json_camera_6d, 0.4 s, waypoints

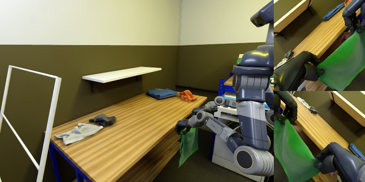R 451 233 1126, -16 92 35, -90 -28 32, 4, tips 16 33 125, 21 53 126, 1 51 128, -13 48 122, -28 49 110. L 307 281 971, -8 89 44, 51 42 -75, 3, tips 19 -41 123, 21 -63 124, 9 -55 129, -13 -54 122, -28 -56 109. Base. Camera 1354, -3 -96 -28
{"right": {"position": [0.451, 0.233, 1.126], "rotation": [-0.396, 0.261, -0.880, -0.903, -0.283, 0.323], "gripper": 0.004, "thumb": [0.016, 0.033, 0.125], "index": [0.021, 0.053, 0.126], "middle": [0.001, 0.051, 0.128], "ring": [-0.013, 0.048, 0.122], "little": [-0.028, 0.049, 0.110]}, "left": {"position": [0.307, 0.281, 0.971], "rotation": [0.855, -0.163, 0.493, 0.513, 0.416, -0.751], "gripper": 0.003, "thumb": [0.019, -0.041, 0.123], "index": [0.021, -0.063, 0.124], "middle": [0.009, -0.055, 0.129], "ring": [-0.013, -0.054, 0.122], "little": [-0.028, -0.056, 0.109]}, "base": [0.000, 0.000, 0.000]}

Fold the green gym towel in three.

{"right": {"position": [0.450, 0.198, 1.116], "rotation": [-0.396, 0.261, -0.880, -0.903, -0.285, 0.322], "gripper": 0.000, "thumb": [0.019, 0.067, 0.110], "index": [0.019, 0.032, 0.117], "middle": [0.005, 0.037, 0.120], "ring": [-0.013, 0.048, 0.122], "little": [-0.028, 0.050, 0.109]}, "left": {"position": [0.306, 0.246, 0.961], "rotation": [0.854, -0.163, 0.493, 0.513, 0.415, -0.751], "gripper": 0.000, "thumb": [0.019, -0.068, 0.110], "index": [0.021, -0.057, 0.122], "middle": [0.005, -0.038, 0.120], "ring": [-0.013, -0.054, 0.122], "little": [-0.028, -0.055, 0.109]}, "base": [0.000, 0.000, 0.000]}
